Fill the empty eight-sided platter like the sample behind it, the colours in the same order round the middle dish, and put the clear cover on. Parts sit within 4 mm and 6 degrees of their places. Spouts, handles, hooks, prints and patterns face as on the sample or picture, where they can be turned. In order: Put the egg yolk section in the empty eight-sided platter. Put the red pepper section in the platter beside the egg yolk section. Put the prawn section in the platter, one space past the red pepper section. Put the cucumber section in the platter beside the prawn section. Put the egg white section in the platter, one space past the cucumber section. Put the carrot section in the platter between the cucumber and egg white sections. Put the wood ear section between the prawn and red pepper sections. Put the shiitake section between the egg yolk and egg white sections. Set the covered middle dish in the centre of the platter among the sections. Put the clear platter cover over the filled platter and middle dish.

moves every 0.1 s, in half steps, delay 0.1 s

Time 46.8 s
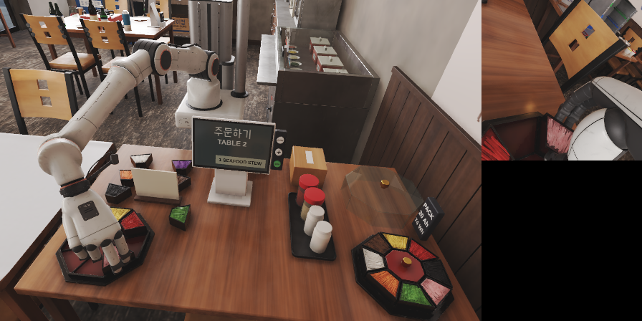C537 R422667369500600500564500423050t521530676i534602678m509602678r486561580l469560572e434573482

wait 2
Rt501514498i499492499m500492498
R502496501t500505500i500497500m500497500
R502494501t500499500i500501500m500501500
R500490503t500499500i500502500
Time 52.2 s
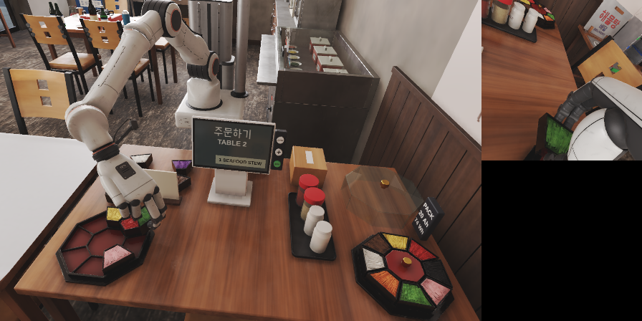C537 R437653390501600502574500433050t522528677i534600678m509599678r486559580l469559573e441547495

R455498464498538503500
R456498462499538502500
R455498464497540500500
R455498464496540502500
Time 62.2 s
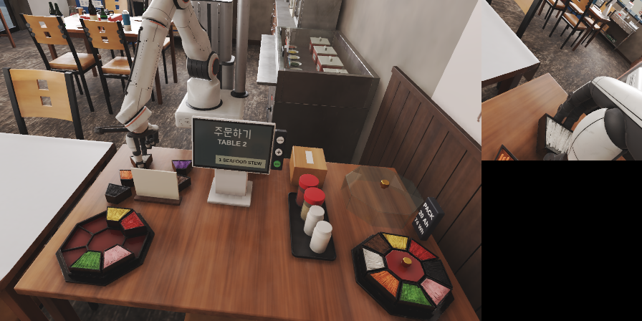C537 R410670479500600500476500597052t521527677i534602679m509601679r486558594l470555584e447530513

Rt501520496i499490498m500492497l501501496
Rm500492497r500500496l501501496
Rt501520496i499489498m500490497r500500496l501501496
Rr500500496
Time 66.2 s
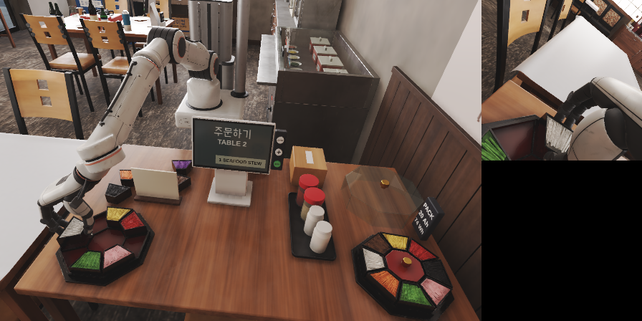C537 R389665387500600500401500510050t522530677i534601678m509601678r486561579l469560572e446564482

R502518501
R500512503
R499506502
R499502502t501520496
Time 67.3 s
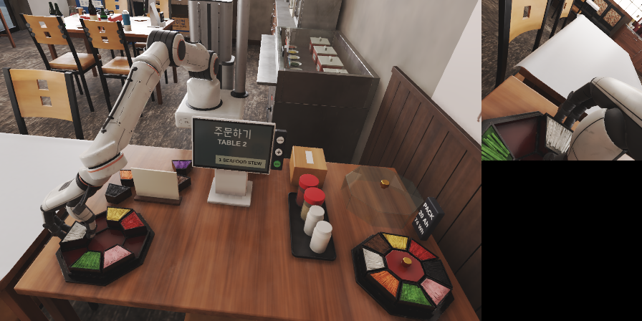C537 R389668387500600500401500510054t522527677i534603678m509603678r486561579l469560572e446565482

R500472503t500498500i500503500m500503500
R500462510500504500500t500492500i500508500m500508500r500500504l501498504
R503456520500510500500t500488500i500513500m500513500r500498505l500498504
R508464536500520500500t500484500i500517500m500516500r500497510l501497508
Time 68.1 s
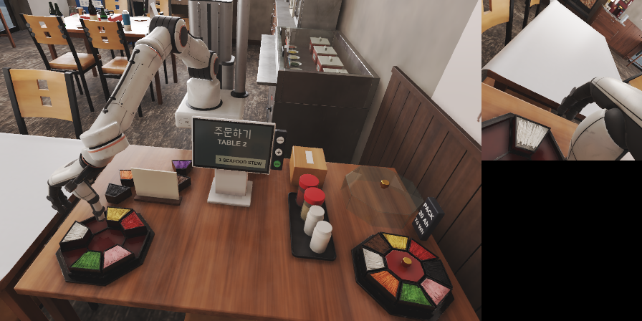C537 R392656401500600499407500536103t522504677i534628678m509628678r486558590l469557581e448555487

R514490565501538498500l500500502
R512490567502538497500r500499502l500500502
R512490567503538500500l500499502
R514490565503536500500
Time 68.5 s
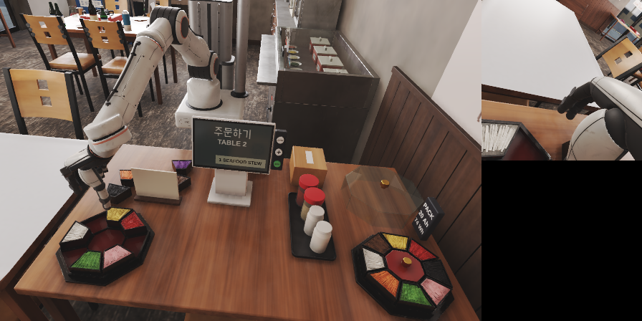C537 R395654413500600499419501558104t522503677i534629678m509628678r486557593l469557583e448551490

R515492566503536500500l501499501
R512492567501538498500
R512494567501538498500
R514498565504538498500
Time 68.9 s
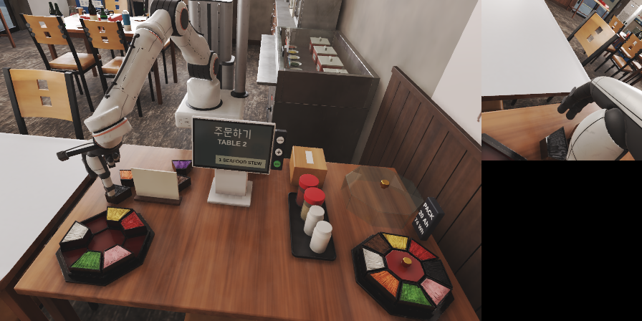C537 R398653427500600499438501578104t522503677i534629678m509628678r486557594l470555584e447546494

R515502566504538498500
R514510568501538498500
R514514568500536500500
R514518568501538498500
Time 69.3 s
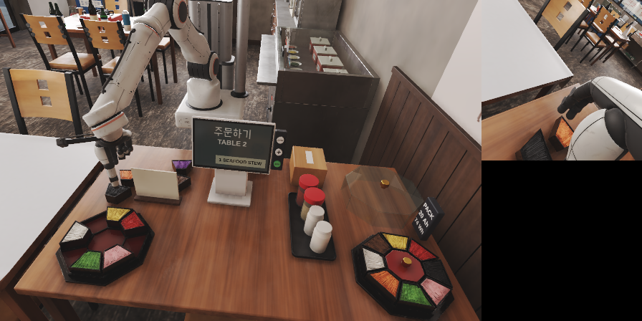C537 R401654441500600499462501593104t522503677i534629678m509628678r486557594l470555584e446542498

R512518564501536498500
R513518562503536500500
R513516560503534500500
R509512544501524498500
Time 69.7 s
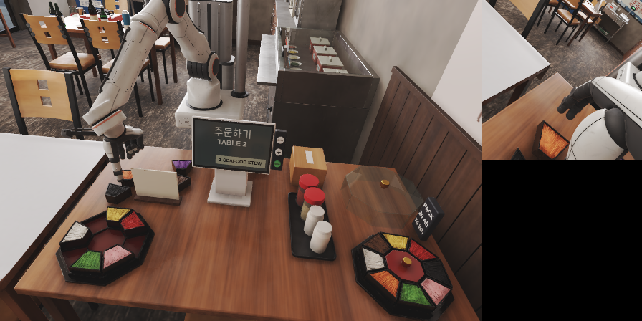C537 R404658454499600499489501599104t522503677i534629678m509628678r486557594l470555585e444538503

R506508529501514498500
R504502515501508498500
hold
hold
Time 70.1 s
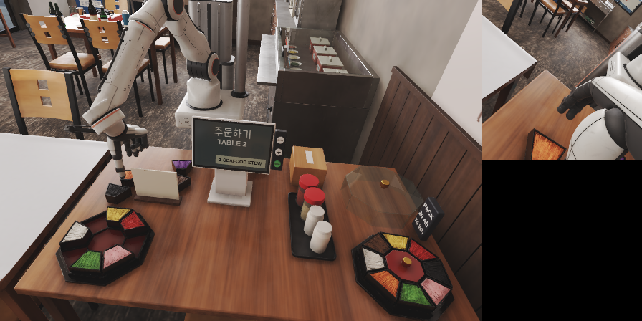C537 R405660459500600500499500600104t522503677i534629678m509628678r486557594l470555585e443537505

hold
R500506500
R500512500
R500522503
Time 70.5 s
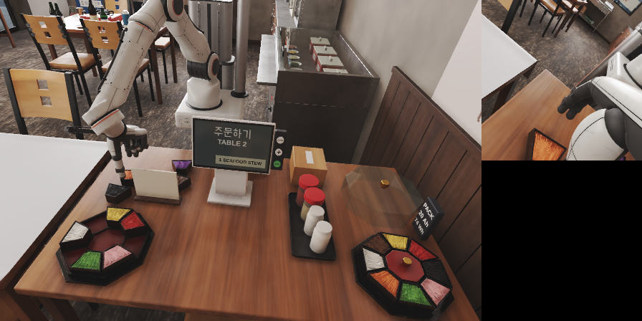C537 R405661459500600500499500600104t522503677i534629678m509628678r486557594l470555585e442537504

R500530503
R500534503
R500528500
R500520503
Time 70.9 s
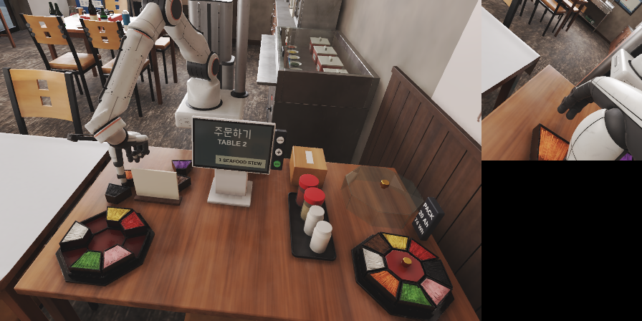C537 R405668459500600500499500600104t522503677i534629678m509628678r486557594l470555585e441541501

R500510503
R500502503
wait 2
Rt500505500i500496500m500495500
Rt500511500i500490500m500489500
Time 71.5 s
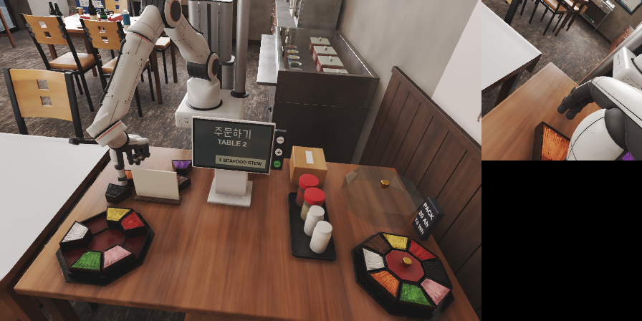C537 R405670459500600500499500600104t522503677i534629678m509628678r486557594l470555585e441541501

Rt499511500i500490500m500488500
Rt499499500i500489500m500488500
Ri500489500m500488500
Rt500494500i500488500m500487500
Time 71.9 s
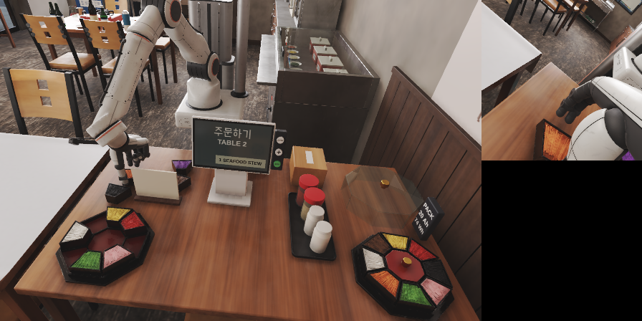C537 R405670459500600500499500600083t521512677i534618678m509616678r486557594l470555585e441541500

Ri500488500m500487500
Ri500487500m500489500
Ri500494500m500494500
Ri500494500m500497500
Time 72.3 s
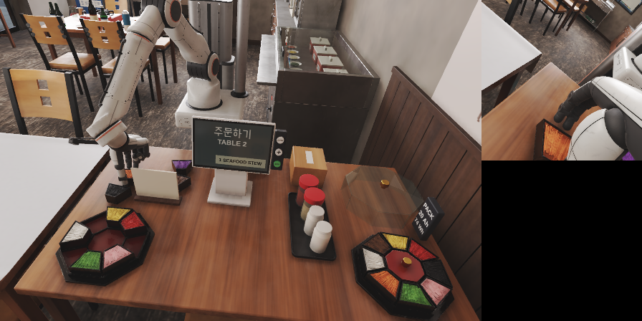C537 R405670459500600500499500600073t521507677i534602678m509600678r486557594l470555585e441541500

Rt500506500i500498499m500497499l500500499
Rt500503500i500497500m500499500l500500501
Rt500507500i500499500l500500501
Rt500510500
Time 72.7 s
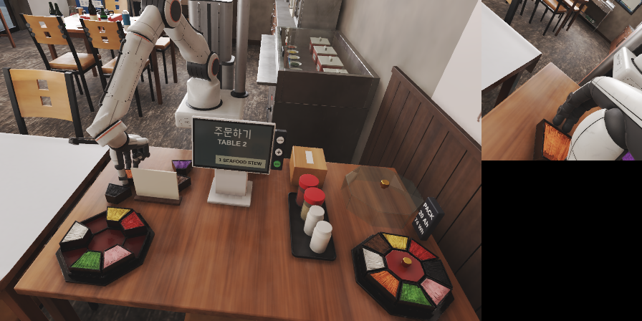C537 R405670459500600500499500600064t521510677i534597678m509596678r486557594l470555584e441541501

Rt500514500
Rt500504500i500498500m500498500l500500499
Rt501509499i499496499m500496498r500501498l500500498
Rt501515498i499489498m500489497r500500496l501500496
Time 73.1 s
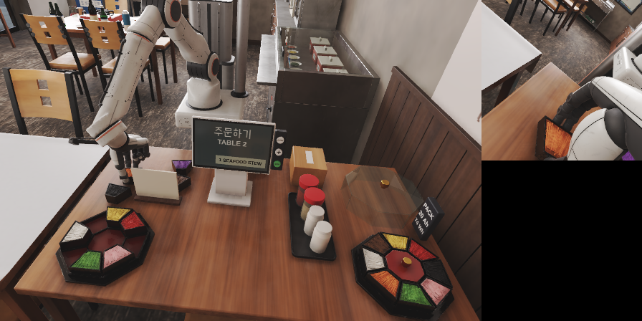C537 R405670459500600500499500600054t521521677i534596678m509596678r486557594l470555585e441541501

Rt501520497i499488497m500488496r500500496l501501496
Rr500500496l501501496
Rt501521497i499489498m499488497r500500496l501501496
Rm499489497r500500496
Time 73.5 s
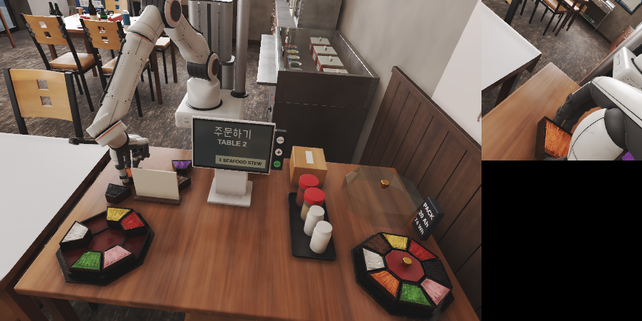C537 R405670459500600500499500600050t521521677i534593678m509593678r486557589l470556580e441541501

Rr500501496l500501497
Rt501521497r500501496l500501497
hold
R502494501r499501496l500501497
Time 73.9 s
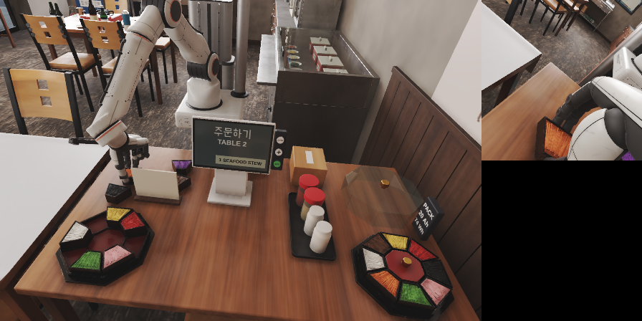C537 R405670459500600500499500600050t521521677i534592679m509593678r486558584l470558576e441541500

R502484501
R500462497500496500500
R497434490500492500500r500502499l500501499
R496416479500484500500
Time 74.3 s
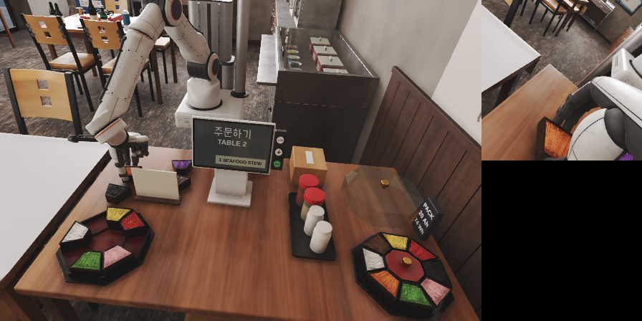C537 R405664459500600500497500600050t521521677i534592679m509593678r486558581l469558573e442538503

R496406469500478500500
R496404462502472501500r499502499
R494402458502468501500
R495412456500468500500
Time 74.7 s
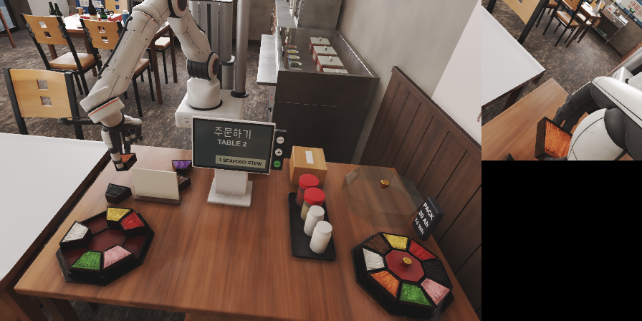C537 R404646453500600500482500598050t521521677i534592679m509593678r486560580l469559573e446534507

R494428455499468502500
R493452452500466503500
R493478450500462503500
R492498451500462500500
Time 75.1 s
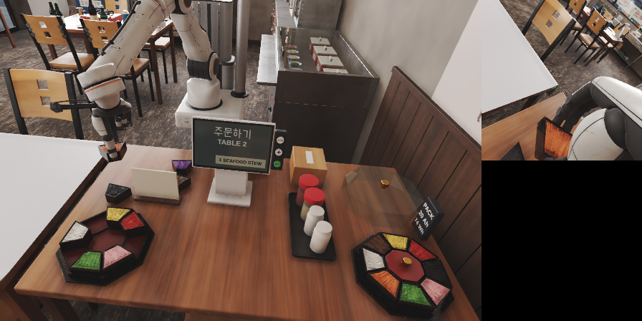C537 R402630441500600500455500589050t521521677i534592679m509593678r485561580l469559573e450533507

R493508450499462502500
R493512450499464502500
R493516450497462500500
R493516450497462500500
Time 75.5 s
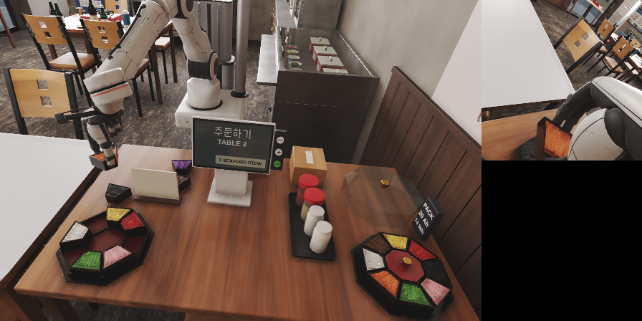C537 R401632430500600501432500573050t521521677i534592679m509593678r485561580l469559573e451536503

R494518451497462500500
R493518450497462500500
R493516450497462500500
R493516450496464502500
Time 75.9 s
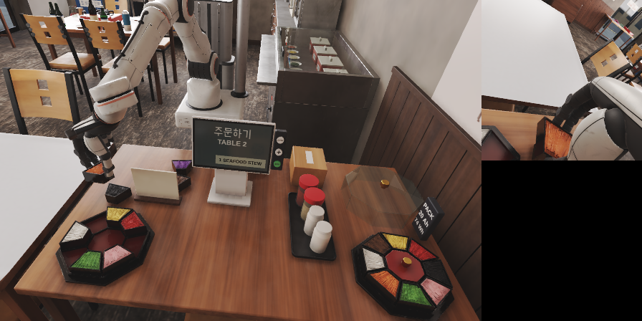C537 R399636420500600501416500554050t521521677i534592679m509593678r485561580l469559573e451538501

R494518451496464502500
R493518450497462500500
R493516450497462500500
R493516450497462500500
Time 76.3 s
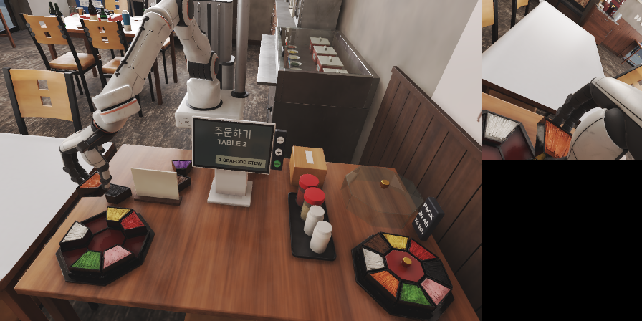C537 R398640409500600500404500529050t521521677i534592679m509593678r485561580l469559573e452540499

R493516450496462499500
R493516450496462499500
R493516450497464500500
R493518450497462500500
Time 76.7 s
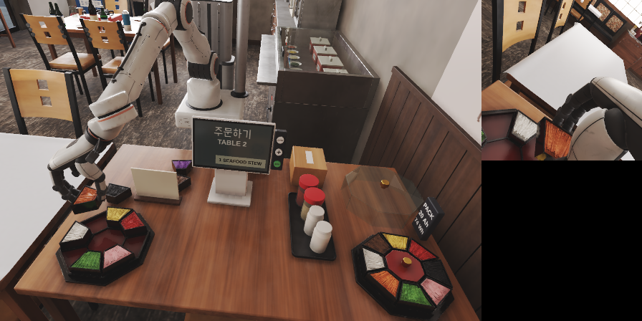C537 R396643398501600500400501501050t521521677i534592679m509593678r485561580l469559573e450542497

R492516451496462499500
R492514451496462499500
R492516451497464500500
R491518448497464500500
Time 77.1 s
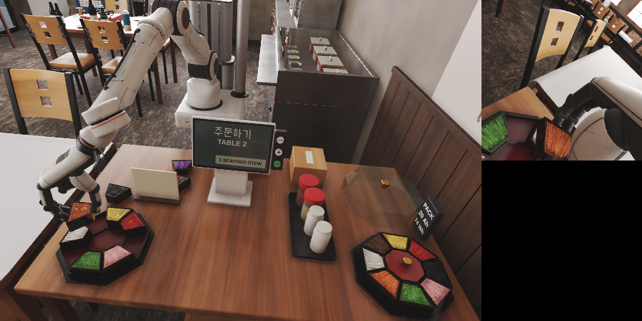C537 R394647387501600500404501473050t521521677i534592679m509593678r485561580l469559573e448546494

R493518450496464499500
R492516451496464499500
R492516457496466499500
R492518467496474499500
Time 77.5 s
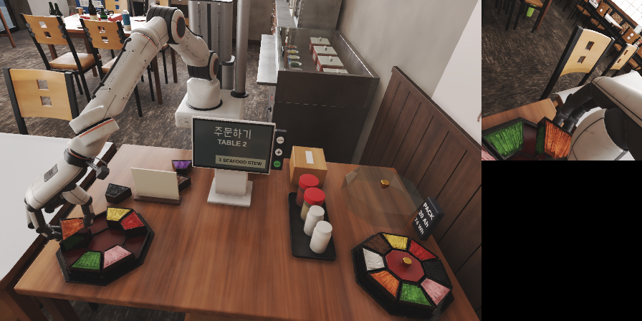C537 R392652374501600501416501445050t521521677i534592679m509593678r485561580l469559573e444553489

R494514481496486499500
R498510493497494500500t502521497i498489497
R500502497
hold
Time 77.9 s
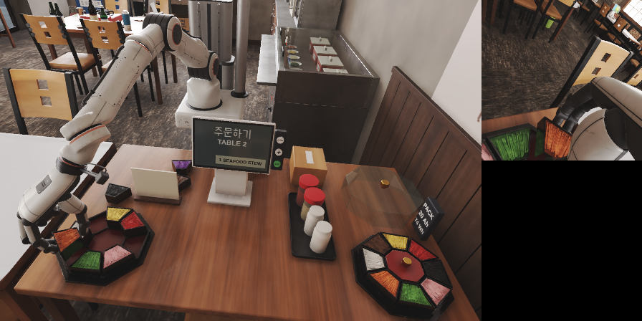C537 R392655370501600500423501437050t521521677i534592679m509593678r485561580l469559573e442556488

hold
R500498503498500499500
hold
hold
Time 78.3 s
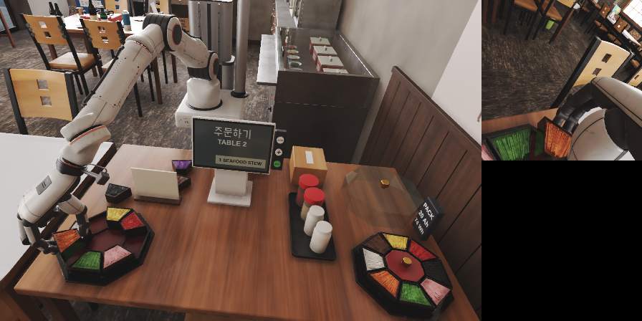C537 R392655370502600499423501437050t522521677i534592679m509593678r485561580l469559573e442555488

R500504503
R499510502
R499524502500498500500
R500534503
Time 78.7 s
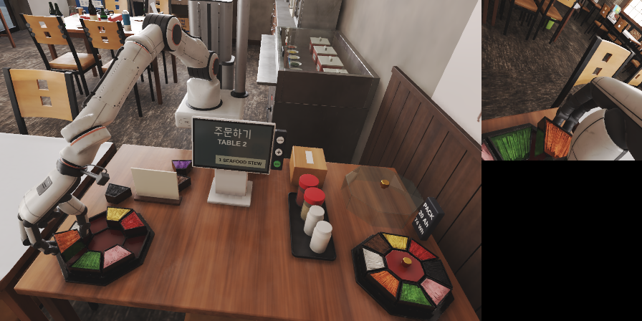C537 R391657370502600499423501437050t522521677i534592679m509593678r485561580l469559573e442556488

R500540503
R502536501
R502530501
R502518501
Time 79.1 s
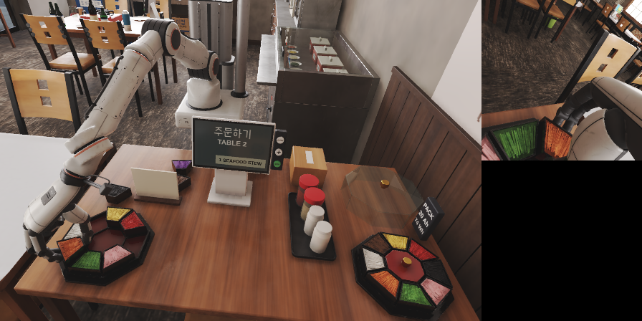C537 R391665370502600499423501436050t522521677i534592679m509593678r485561580l469559573e441559486

R500510503
R500508503
hold
hold
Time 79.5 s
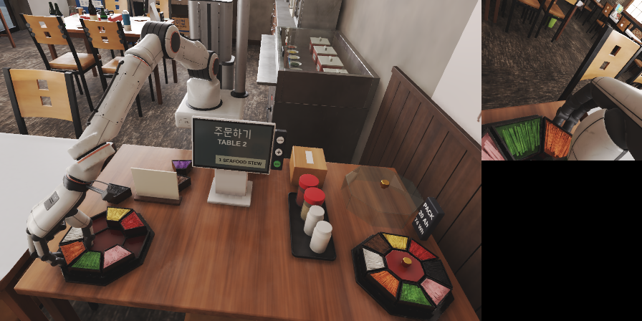C537 R392668370502600499423501436050t522520677i534592678m509592678r485561580l469559573e441561485

Rt500516499i499492498m500492498
R500498503t500505499i500497499m500497499
R500496503t500499500i500501500m500501500
R500492503t500499500i500502500
R502482501t500499500i500502500m500502500
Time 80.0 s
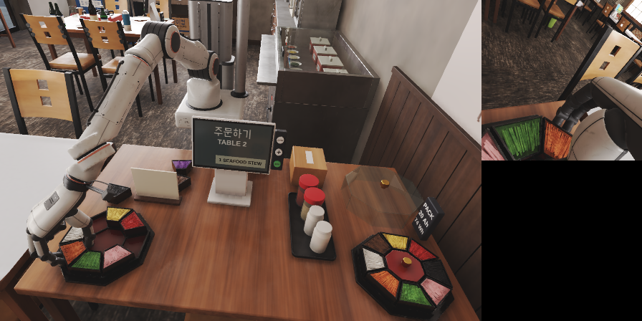C537 R392667370502600499423501436054t522518677i534594679m509594678r485561580l469559573e441560486

R500472503500498500500t500498500i500502500m500502500
R504456511500494500500t500496500i500507500m500507500r500499502l500499502
R510444523500488500500t500492500i500517500m500517500r500500505l500500504
R523440540500478500500t500489500i500522500m500522500r500498505l500499505
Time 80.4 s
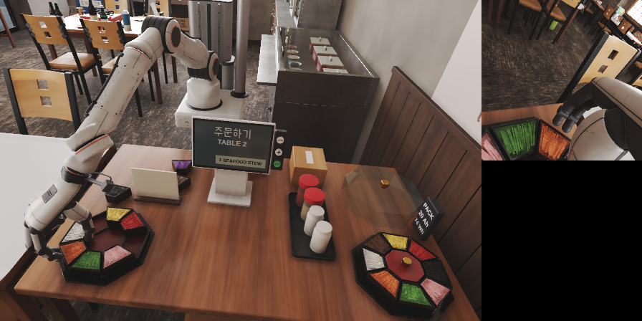C537 R393659373502600499426500433066t521514677i534602679m509602679r485560582l468559575e442554490

R532448557500470500500t500487500i500522500m500522500r500497509l502497508
R535452566500464500500t500485500i500519499m500519499l502496505
R536454569503462500500t500485500i500517499m500518499r500501505l501499503
R536454569503464500500t500483499i500516500m500517500r500500503l500500503
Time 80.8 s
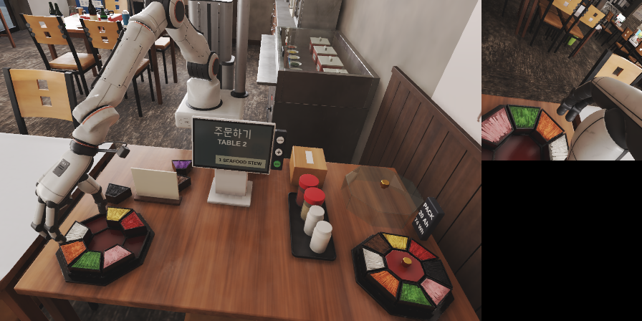C537 R399650384501600499443499418106t521499677i534626678m509626678r486557590l470555582e444541499

R535458566501464498500i499510500m500514500r500500503
R534460565501464498500t500494499i500508500
R534460565502466497500t500500501l501500501
R536462565502466497500t500503501
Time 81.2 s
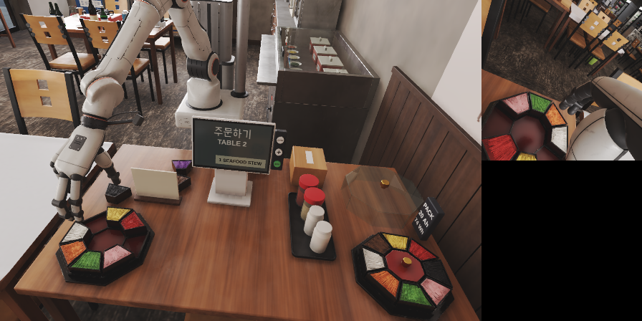C537 R407641398500600499467499406136t521484675i534641678m509642678r486558593l469556584e446529514

R535468566504464498500t500505501
R535478566503462500500t500505501
R538488569502462497500
R539496572502462497500
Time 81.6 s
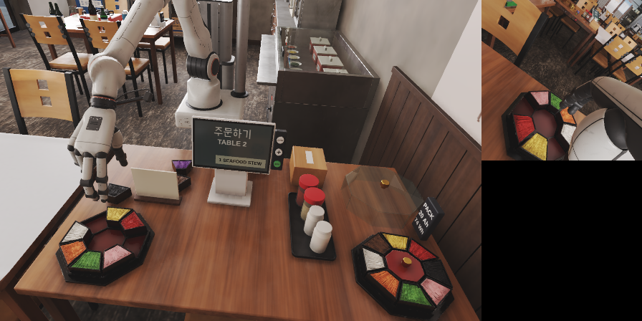C537 R416635414499600500497500400130t521491677i534642678m509642678r486558593l470556584e450521529

R539498572502460497500
R539498572502460497500
R537498570502460497500
R539498572502460497500
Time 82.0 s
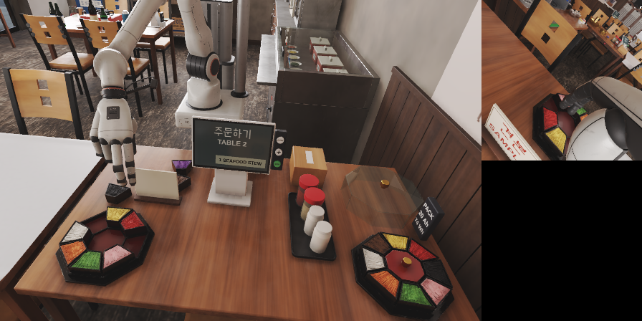C537 R423635427500600499523499403130t521491677i534642678m509642678r486558593l470556584e452519535

R539500572504462498500
R540500570503462500500
R539500572504460498500
R537502570502462497500
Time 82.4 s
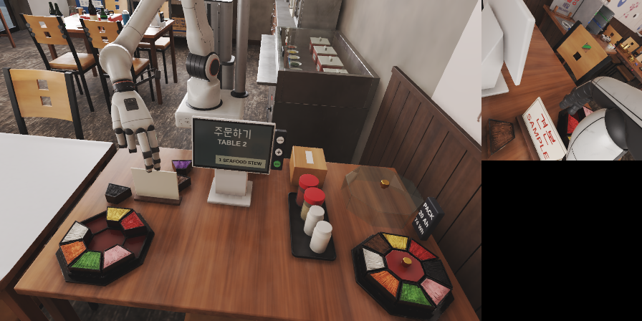C537 R432635442499600499550500414130t521491677i534642678m509642678r486558593l470556584e455516543

R536508565502464497500
R531528556504468498500
R522556541504476498500
R514580528504484498500
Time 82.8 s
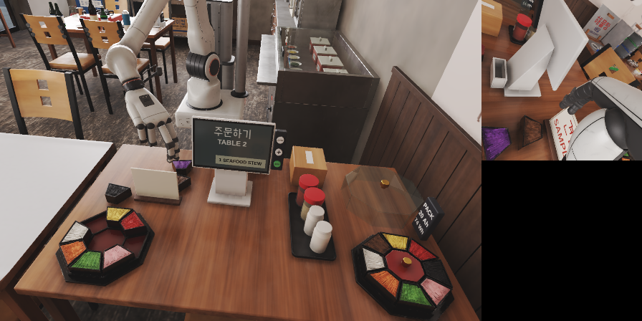C537 R440641456499600499571500430130t521491677i534642678m509642678r486558593l470556584e456516546

R508594519503490500500
R508586513501494498500
R506560509
R501530506499498502500
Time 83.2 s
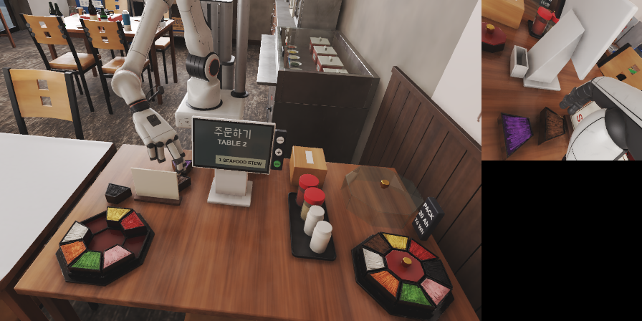C537 R441658458501600500575500434130t521491677i534642678m509642678r486558593l470556584e449519535

hold
R502502501
hold
hold
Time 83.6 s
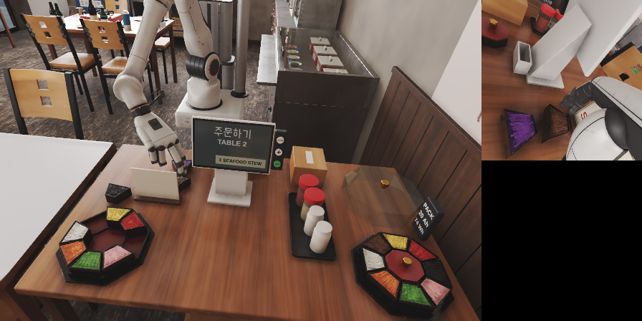C537 R441660459500600500575500434130t521491677i534642678m509642678r486558593l470556584e449519535

R508502499
R519506494
R525518494
R523526492
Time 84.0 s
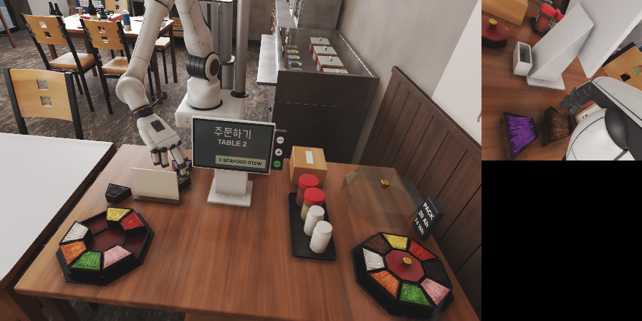C537 R444661458500600500575500434130t521491677i534642678m509642678r486558593l470556584e449519534

R514534495
R502536501
R492526504
R485514506
